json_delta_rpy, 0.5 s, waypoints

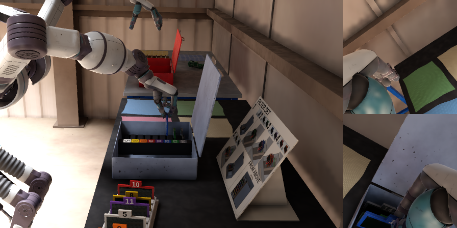R 793 -248 999, 7 1 -100, 99 -15 7, 0, tips 22 48 153, 25 68 155, 9 56 78. L 686 307 1282, 0 0 -100, -100 0 0, 119, tips 21 13 152, 30 -130 154, 6 -130 154. Base. Camera 745 -1747 1535, 4 94 -34, 100 -3 3

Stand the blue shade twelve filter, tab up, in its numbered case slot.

{"right": {"position": {"x": 0.1, "y": 0.3, "z": -30.1}, "rotation": {"roll": 0.0, "pitch": -0.1, "yaw": 0.0}, "thumb": {"thumb_x": 4.7, "thumb_y": 17.1, "thumb_z": -6.0}, "index": {"index_x": 2.8, "index_y": -17.9, "index_z": -6.9}, "middle": {"middle_x": 0.0, "middle_y": 0.0, "middle_z": -0.1}}, "left": {"position": {"x": -0.1, "y": 0.1, "z": 0.1}, "rotation": {"roll": -0.1, "pitch": 0.0, "yaw": 0.0}}, "base": {"forward": -0.1, "left": 0.0, "turn_left": 0.0}}
